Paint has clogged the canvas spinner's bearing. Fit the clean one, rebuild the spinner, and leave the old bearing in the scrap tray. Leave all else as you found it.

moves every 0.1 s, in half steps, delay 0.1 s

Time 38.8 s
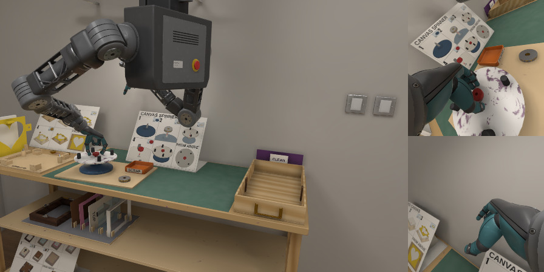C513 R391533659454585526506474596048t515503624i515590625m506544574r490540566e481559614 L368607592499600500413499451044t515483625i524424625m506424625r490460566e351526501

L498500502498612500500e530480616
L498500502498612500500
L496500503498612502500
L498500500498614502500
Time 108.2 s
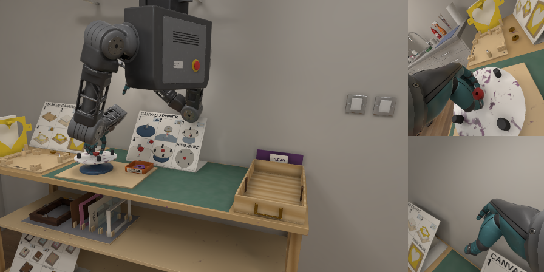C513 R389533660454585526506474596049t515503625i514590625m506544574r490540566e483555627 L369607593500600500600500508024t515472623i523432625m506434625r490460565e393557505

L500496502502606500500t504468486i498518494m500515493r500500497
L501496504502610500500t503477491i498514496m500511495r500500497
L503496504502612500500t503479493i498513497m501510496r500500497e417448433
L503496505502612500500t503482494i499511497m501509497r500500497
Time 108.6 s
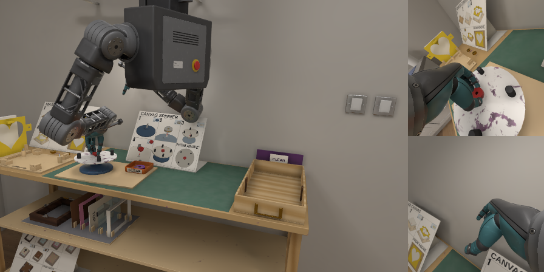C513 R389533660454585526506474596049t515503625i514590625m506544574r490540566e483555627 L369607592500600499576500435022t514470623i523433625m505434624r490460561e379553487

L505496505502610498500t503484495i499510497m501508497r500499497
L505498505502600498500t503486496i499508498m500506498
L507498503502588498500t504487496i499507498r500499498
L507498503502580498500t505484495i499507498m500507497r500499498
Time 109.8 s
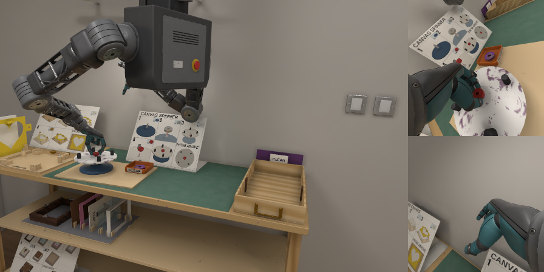C513 R389533660454585526506474596049t515503625i514590625m506544574r490540566e484554627 L368607593499600501407500463022t516472624i524434625m506436624r490457556e352526505

L506502499498612498500t502480494i498510497m500506497e529486614
L506502499498614500500t502483495i499509498m500505498
L504502499498614500500t501485496i499507498m500504499
L504502497496612501500t500487496m500503499
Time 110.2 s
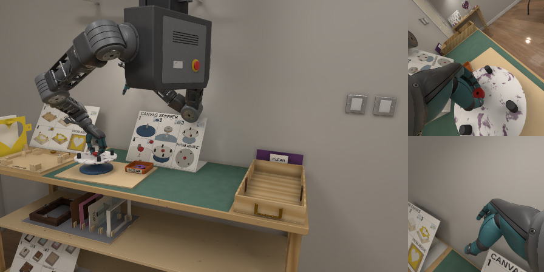C513 R389533660454585526506474596049t515503625i514590625m506544574r490540566e483555627 L368607593500600502406500534023t517472624i524433625m506436624r490457556e357524522

L504502497496612503500e544480577
L504500497496606503500t500485496i499509498m500505498e537492552
L502500498498596502500t500481494i498510497m500506497
L502500498498570500500t501479494i498512497m500508497
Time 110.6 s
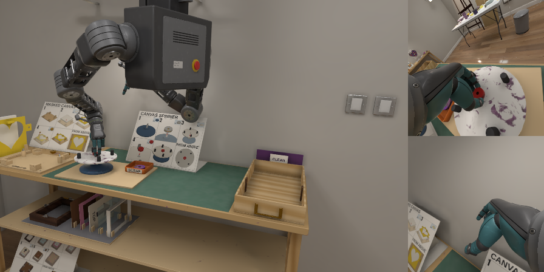C513 R389533660454585526506474596049t515503625i514590625m506544574r490540566e483555627 L369607593501600501458499591023t517472624i524433625m506435625r490457556e365520537

L502498500496534503500
Lt500481495i499511497m500507498
Lt499486496i499510497m500505498
L500500498500500500500t499487497i499509498m500504499
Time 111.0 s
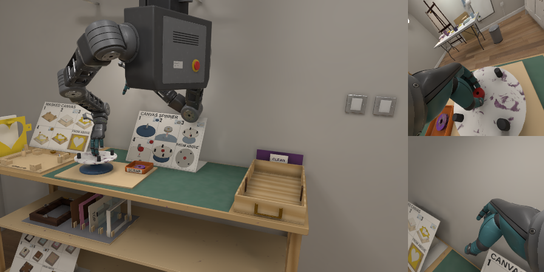C513 R389533660454585526506474596049t515503625i514590625m506544574r490540566e483555627 L369607593500600500480500598023t517472624i524433625m506435625r490457556e367520540

Lt499489497i499508498
Li499507498m500503499
Lt500494498i499503499m500502499
L498500498500498500500t501500500i499500500m500501500
L496500499500496500500t500502500i500498500m500498500
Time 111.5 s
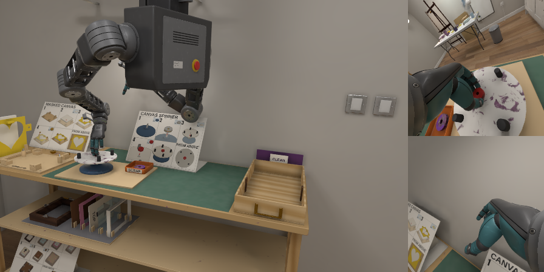C513 R389533660454585526506474596049t515503625i514590625m506544574r490540566e483555627 L369607593500600500480500598024t516473624i524433625m506435625r490457556e367520539

L496500499500496500500t500504500i500496500m500496500
L498502498500486500500t500509500i500491500m500490500r500501502
L498502500500468500500i500493500m500489500r500501505
L500502500500446500500m500493500r500501506
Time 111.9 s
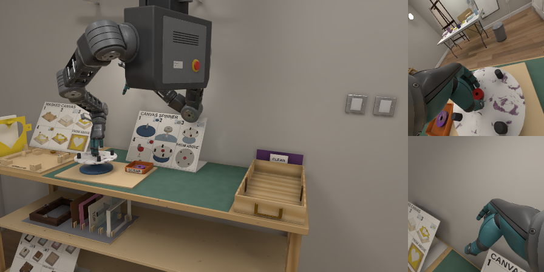C513 R389533660454585526506474596049t515503625i514590625m506544574r490540566e483555627 L368607593500600500472500596037t516479624i524426625m506428625r490458557e367520539

L500500500500426500500t499502500m500498500r500501506
L500502498500408500500m500501500r500501505
L500502498500396498500r500501504
L500502498500390498500e461522418
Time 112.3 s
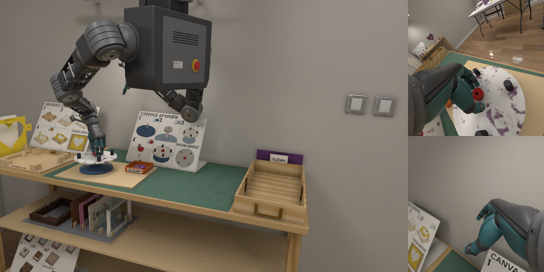C513 R389533660454585526506474596049t515503625i514590625m506544574r490540566e483555627 L368607593500600500423500564044t515483624i524424625m506424625r490459564e364524534

L498500500502388500500
L500498500502388500500
L502498498502390500500
L502498500502390500500e483518387
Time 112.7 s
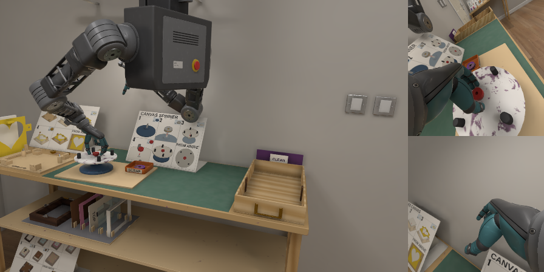C513 R389533660454585526506474596049t515503625i514590625m506544574r490540566e483555627 L368607592499600499403499477044t515483624i524424625m506424625r490460566e356530508

L500498500502392500500
L502498500502398500500
L504498499502410500500
L504498501504418499500e514516440
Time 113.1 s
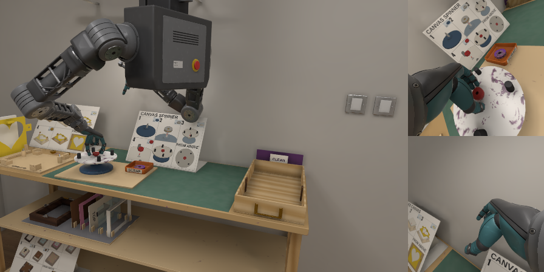C513 R389533660454585526506474596049t515503625i514590625m506544574r490540566e484555627 L368607592500600499439499421044t515483624i524424625m506424625r490460566e355532492

L504498501502420500500
L504500499502422500500
L502500502502422500500
L502500502500414500500
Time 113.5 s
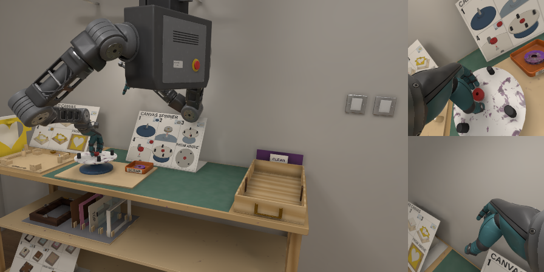C513 R389533660454585526506474596049t515503625i514590625m506544574r490540566e484554627 L368607592501600500500500400044t515483624i524424625m506424625r490460566e362539480

L502498502500404502500
L502500500500396502500
L500500500500390502500
L500500502500388502500e598556560
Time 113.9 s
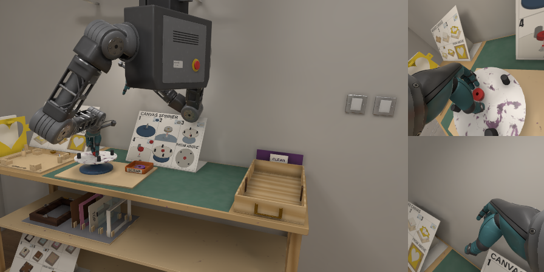C513 R389533660454585526506474596049t515503625i514590625m506544574r490540566e484554627 L369607592501600500560499420044t515483624i524424625m506424625r490460566e375550480

L500500502498386502500
L500502500498386500500
L502502500498388500500e578512603
L504502499498396500500
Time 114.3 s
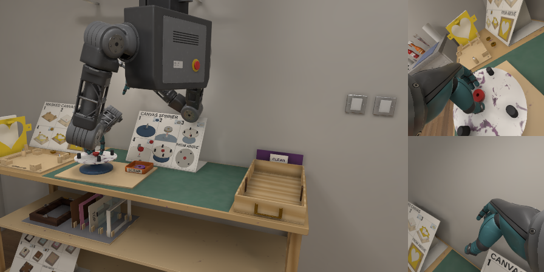C513 R389533660454585526506474596049t515503625i514590625m506544574r490540566e484555627 L368607593501600501600499491044t515483624i524424625m506424625r490460566e395559495

L504500501498406500500e523486593
L504502501496434501500e495482566
L500498502496470501500
L502500500
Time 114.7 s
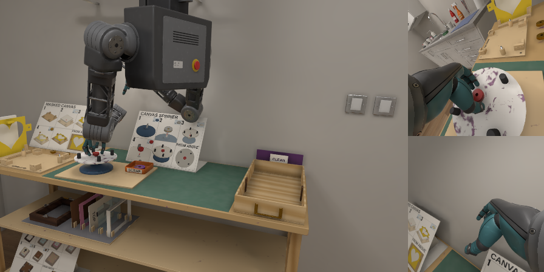C513 R389533660454585526506474596049t515503625i514590625m506544574r490540566e484555627 L368607593499600500588500547044t515483624i524424625m506424625r490460566e402558513

hold
Lt500499500i500501500m500501500
L500500502500502500500t500488500i500511500m500511500
L502498502500504500500t501488498i500506499m500506498r500500499e485498497
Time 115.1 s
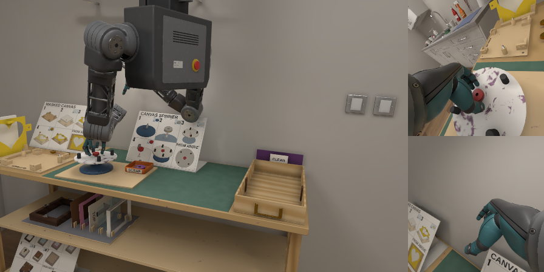C513 R389533660454585526506474596049t515503625i514590625m506544574r490540566e484555627 L368607593500600500588500547039t515480624i524426625m506426625r490460566e402557514

L502498502500504500500t500496500i500504500m500504500r500500501e479496496
L498498500500504500500t500499500i500501500m500501500e481496496
L498498500500504500500t501482495i499510498m500509498r500500499e487498497
L500500500500504498500t504465486i498518494m499518493r500500497
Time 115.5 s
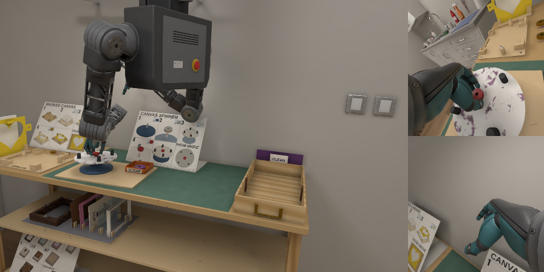C513 R389533660454585526506474596049t515503625i514590625m506544574r490540566e484555627 L368607593500600500589500545029t515475624i524431625m506431625r490460566e399557513

L500500500500516500500t505458480i498520493m499520491
L500498498500534500500t503468487i498515495m499515494r500500497
L500498498500556500500i498515495m500516493r500500497
L498498498500576500500t502471489i497514496m500515494
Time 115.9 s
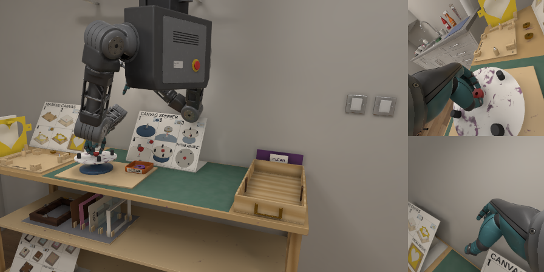C513 R389533660454585526506474596049t515503625i514590625m506544574r490540566e484555627 L369607593500600500596500528022t516471624i524435624m506434624r490460562e396557510

L498498498500594500500t501475491i498512497m500513495r500500497
L498496500500606500500t500478493i498510498m499510497
L498496500500612500500t500482494i499508498m500509497r500499497
L498496500502614500500t499485496i499507498m500507498r500499497
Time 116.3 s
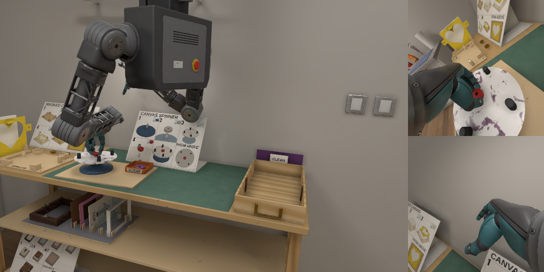C513 R389533660454585526506474596049t515503625i514590625m506544574r490540566e484555627 L369607593500600499587500450023t516472624i523435625m506434625r490459559e381554489

L500498500502612500500t499487497i500505499m500506498e412442438
L500498500502612498500t499489497r500499498
L500498500500606498500i499504499m500505498
L500498500502594498500r500498499
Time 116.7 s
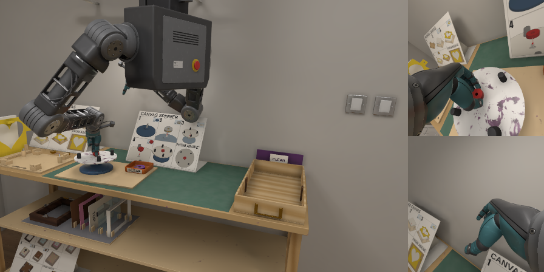C513 R389533660454585526506474596049t515503625i514590625m506544574r490540566e484555627 L369607592500600499532499405024t515473624i524435625m506434625r490458556e367544481

L500498500502584498500t500486496i499506498m500507497
L498500500502578498500t501483495i499507498m500508497
L498500502500574498500t502481495i499508498m500509497
L498500502500572500500t502480494i499508498m500510497
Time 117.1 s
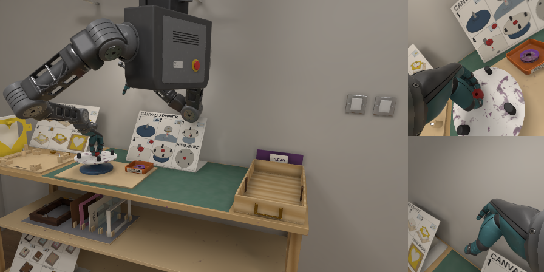C513 R389533660454585526506474596049t515503625i514590625m506544574r490540566e484555627 L369607592500600500472500404023t515473624i523435625m506434625r490457555e354531484

L498500502500576500500t501478493i499510497m500511496
L498500502500580498500t500479493
L498502502500586498500t500480494i499509497
L500502502500596500500
